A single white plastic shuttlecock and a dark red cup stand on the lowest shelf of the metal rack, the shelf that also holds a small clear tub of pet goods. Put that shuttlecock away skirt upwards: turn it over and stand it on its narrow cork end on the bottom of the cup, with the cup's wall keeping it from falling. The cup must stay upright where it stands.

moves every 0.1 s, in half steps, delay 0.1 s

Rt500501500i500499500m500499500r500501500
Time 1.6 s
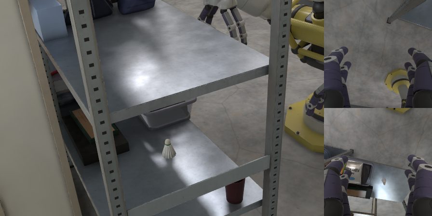C530 R553682714500600500563500423202t529383735i529616735m471616735r471384735e546630827 L638703552500600500437500577202t529617735i529383735m471383735r471617735e751651559

R501500496501498502500t500512500i500488500m500488500r500512500
R504502493503492507500
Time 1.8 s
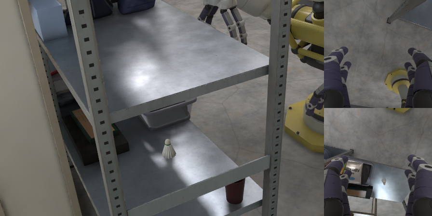C530 R553682714500600500563500423202t529384735i529615735m471615735r471385735e546630827 L638703552500600500437500577202t529617735i529383735m471383735r471617735e751651559

R508504483507484514500t500510499i500489499m500489499r500511499
R510506476511476523500t500506499i500490499m500490499r500510499
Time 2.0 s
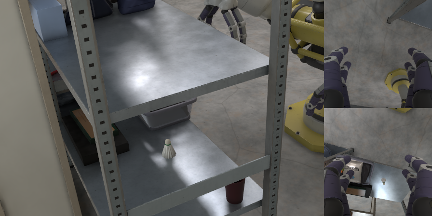C530 R553683713497600501566503425185t529395735i529605735m471605735r471395735e546630826 L638703552500600500437500577202t529617735i529383735m471383735r471617735e751651559

R510508465514470528500t500505500i500489500m500489500r500511500
R510510465514466530500t500506500i500488500m500488500r500512500
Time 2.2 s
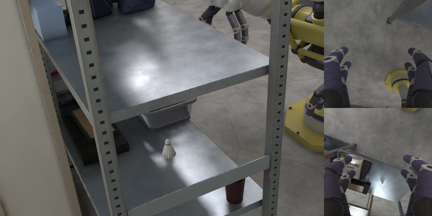C530 R554683710488599505572512432175t529399734i529599734m471599734r471401734e547628821 L638703552500600500437500577202t529617735i529383735m471383735r471617735e751651559

R509512461514462530500t500508500i500488500m500488500r500512500
R505514460512462527500t500508500i500488500m500488500r500512500
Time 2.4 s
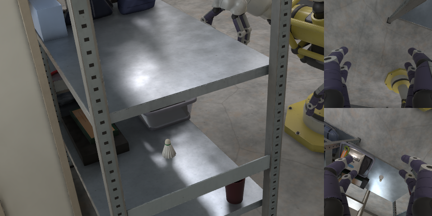C530 R554684707477597508579523443164t529402734i529591735m471591735r471408735e550625815 L638703552500600500437500577202t529617735i529383735m471383735r471617735e751651559

R501518459512462526500t500508500i500488500m500488500r500512500
R497524458513460524500t500508500i500488500m500488500r500512500
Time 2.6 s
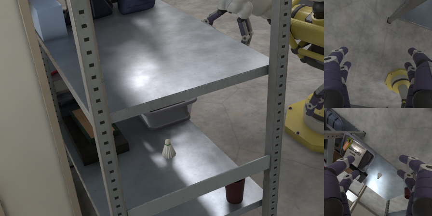C530 R554686702467594508583533456151t529408734i529584734m471584734r471416734e552623810 L638703552500600500437500577202t529617735i529383735m471383735r471617735e751651559

R494526455512460519500t500509500i500488500m500488500r500512500e511496462
R491528453512458517500t500510500i500488500m500488500r500512500
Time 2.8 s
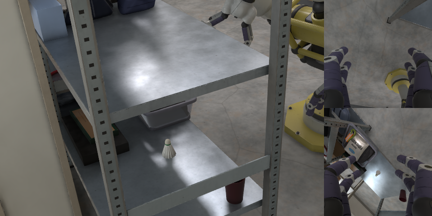C530 R553688698458591508586542470138t529413734i529577734m471577734r471423734e553623804 L638703552500600500437500577202t529617735i529383735m471383735r471617735e751651559

R485532451515458516500t500510500i500488500m500488500r500512500
R479536448515458514500t500510500i500488500m500488500r500512500
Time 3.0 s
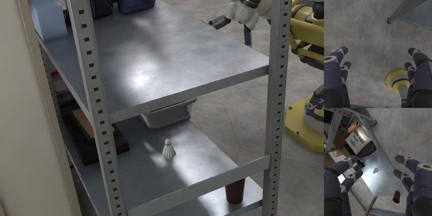C530 R552691693452588506587548486125t529419734i529569734m471569734r471430734e554623800 L638703552500600500437500577202t529617735i529383735m471383735r471617735e751651559

R472542446516458510500t500510500i500488500m500488500r500512500
R468546445517456508500t500510500i500488500m500488500r500512500
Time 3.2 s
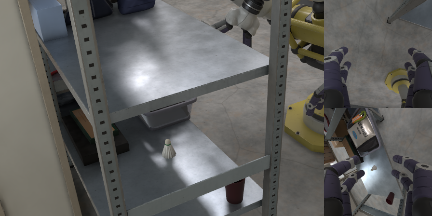C530 R549695687448585504585552503111t529426734i529562734m471562734r471438734e554624796 L638703552500600500437500577202t529617735i529383735m471383735r471617735e751651559

R461550446517458506500t500512500i500488500m500488500r500512500
R457552445518458504500t500512500i500488500m500488500r500512500e488530474
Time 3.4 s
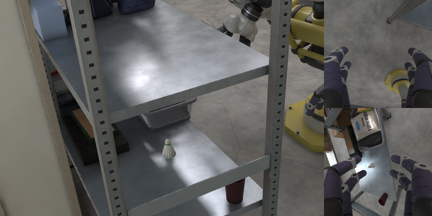C530 R546700681445584502582553520097t529432734i529555734m471555734r471445734e553627791 L638703552500600500437500577202t529617735i529383735m471383735r471617735e751651559

R450556443518458502500t500512500i500488500m500488500r500512500e486534474
R445560444520458503500t500512500i500488500m500488500r500512500e483538475
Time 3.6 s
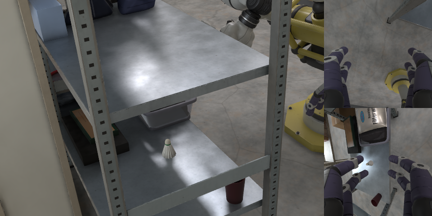C530 R541705675444583501577552537082t529441734i529548735m471548735r471452735e552631788 L638703552500600500437500577202t529617735i529383735m471383735r471617735e751651559

R443562444519458505500t500512500i500495500m500495500r500505500e484540474
R440564443519456505500t500512500i500495500m500495500r500505500e486540472
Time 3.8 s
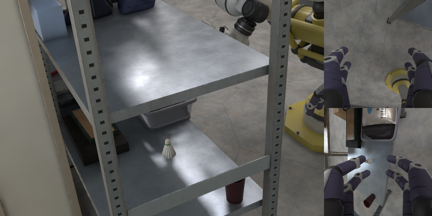C530 R535711669444583500571548552067t529448734i529541734m471541734r471459734e551634784 L638703552500600500437500578202t529617735i529383735m471383735r471617735e751651559

R435568444519458505500t500512500
R431568445519460507500t500502500i500493499m500493499r500506499
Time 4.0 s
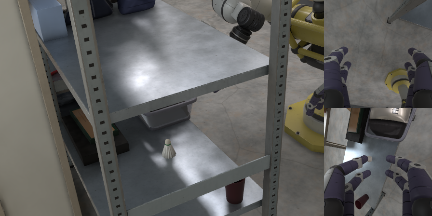C530 R529718663444583498561543566058t529456734i529539734m471539734r471461734e550639780 L638703552500600500437500577202t529617735i529383735m471383735r471617735e751651559

R429568444521460509500t500509497i500482495m500482495r500518495
R428568446522460513500t500504499i500495499m500495499r500505499
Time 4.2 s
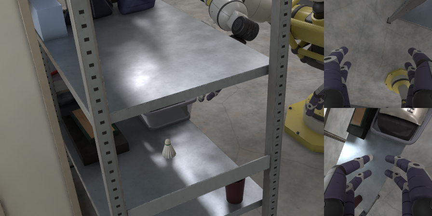C530 R522725657443582498550537578051t529459734i529535734m471535734r471464734e549644776 L638703552500600500437500577202t529617735i529383735m471383735r471617735e751651559

R430570447521460515500t500511498i500490497m500490497r500510497
R428570448521460517500t500499502i500511503m500511503r500489503e500536467
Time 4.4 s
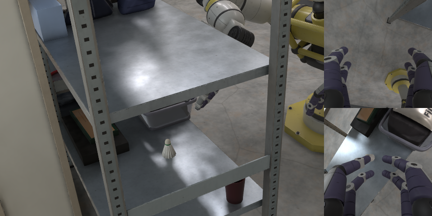C530 R514732651440580497537531587038t529464733i529528732m471528732r471472732e549648771 L638703552500600500437500577202t529617735i529383735m471383735r471617735e751651559

R427566450522462520500t500497502e505536462
R429562451521464523500e507536461
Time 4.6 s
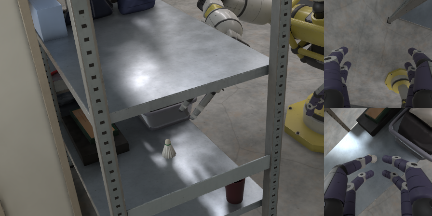C530 R507739646437577496523524594039t529466734i529531733m471531733r471469733e549653766 L638703552500600500437500577202t529617735i529383735m471383735r471617735e751651559

R435566454521466525500e506538464
R436566458520468527500e508536465
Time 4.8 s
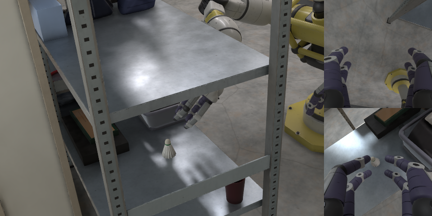C530 R500745640432573495510516598049t529463735i529537734m471537734r471463734e551657761 L638703552500600500437500577202t529617735i529383735m471383735r471617735e751651559

R443548464518472529500
R455536471515476524500
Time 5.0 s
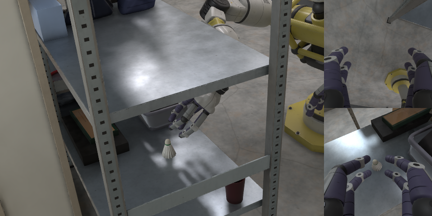C530 R493752636426567493498508600049t529462735i529537734m471537734r471462734e552661756 L638703552500600500437500578202t529617735i529383735m471383735r471617735e751651558

R470534479510482517500
R476526488505490514500
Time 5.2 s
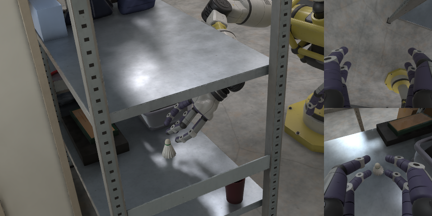C530 R489755633422562491490502600049t529462735i529537734m471537734r471462734e553664752 L638703552500600500437500577202t529617735i529383735m471383735r471617735e751651559

R487508493502494509500
hold
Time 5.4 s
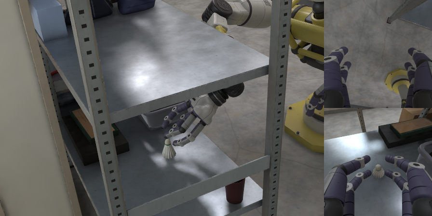C530 R486757632420559490488500599049t529462735i529537734m471537734r471462734e554666751 L638703552500600500437500577202t529617735i529383735m471383735r471617735e751651558

hold
R500504502498500500500
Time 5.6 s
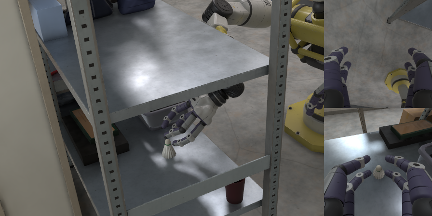C530 R486757631419558490487499599049t529462735i529537734m471537734r471462734e554666750 L638703552500600500437500577202t529617735i529383735m471383735r471617735e751651559

hold
Rt500502500i500499500m500499500r500501500
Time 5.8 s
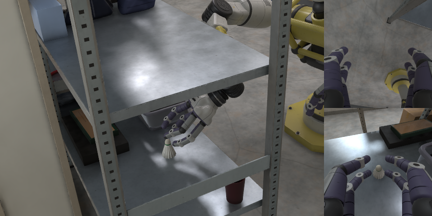C530 R486757632419558489487500599049t529462735i529537734m471537734r471462734e554666751 L638703552500600500437500577202t529617735i529383735m471383735r471617735e751651559

R494504501t500503499i500497499m500497499r500503499
R483514502t500504499i500494499m500494499r500506499
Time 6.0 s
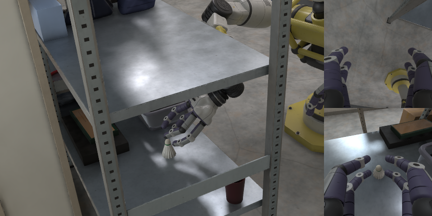C530 R486757632419558489487500599048t529463735i529537734m471537734r471463734e554666751 L638703552500600500437500577202t529617735i529383735m471383735r471617735e751651559

R473522502t500505500i500496500m500496500r500504500
R469526501t500505501i500496501m500496501r500504501
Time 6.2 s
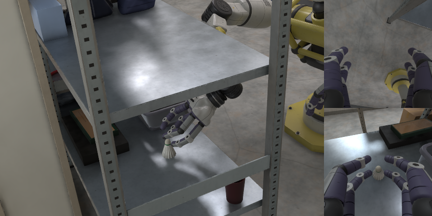C530 R484759632419558489487500599042t529466734i529534734m471534734r471466734e553667751 L638703552500600500437500577202t529617735i529383735m471383735r471617735e751651559

R473520500t500511501i500490501m500490501r500510501
R482514498t500510500i500489500m500489500r500511500
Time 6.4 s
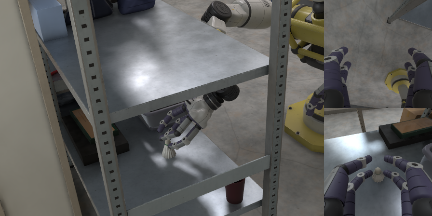C530 R480762632419558490487500599037t529469735i529532734m471532734r471468734e553670751 L638703552500600500437500577202t529617735i529383735m471383735r471617735e751651559

R490506498t500503499i500496499m500496499r500504499
R496504499t500505498i500494498m500494498r500506498
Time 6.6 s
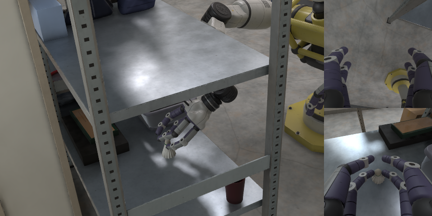C530 R479763632419558490487500599021t529477735i529524735m471524735r471475735e552671750 L638703552500600500437500577202t529617735i529383735m471383735r471617735e751651559

hold
hold
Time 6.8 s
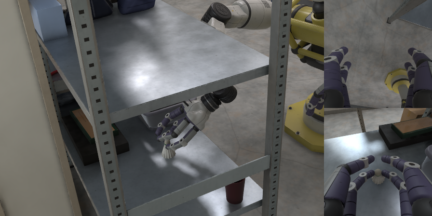C530 R479763631419558489487500599019t529478734i529523733m471524734r471476734e552672750 L638703552500600500437500577202t529617735i529383735m471383735r471617735e751651559

hold
R507490504500502492500
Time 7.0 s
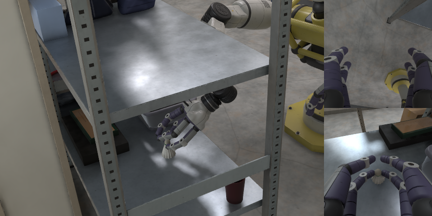C530 R479763632419558489487500599014t529481733i529520733m471524734r471476734e552671750 L638703552500600500437500577202t529617735i529383735m471383735r471617735e751651559

R519480508502504482500i500499500
R547474519503508470500
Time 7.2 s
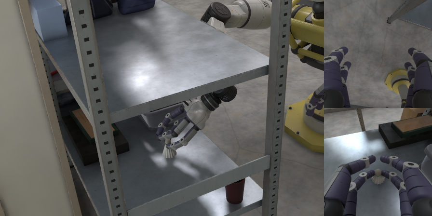C530 R480762632421561490488500599014t529481733i529520733m471524734r471476734e552671751 L638703552500600500437500577202t529617735i529383735m471383735r471617735e751651559

R575478530503512460500
R592488538502516455500
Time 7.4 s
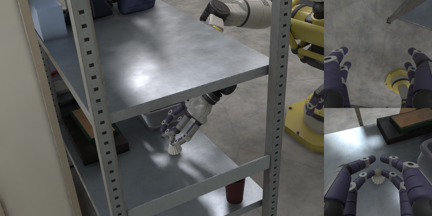C530 R486760635429570493491501600013t529481733i529519733m471524734r471476734e551669753 L638703552500600500437500577202t529617735i529383735m471383735r471617735e751651559

R593498540503516453500e488488524
R589508541503516451500
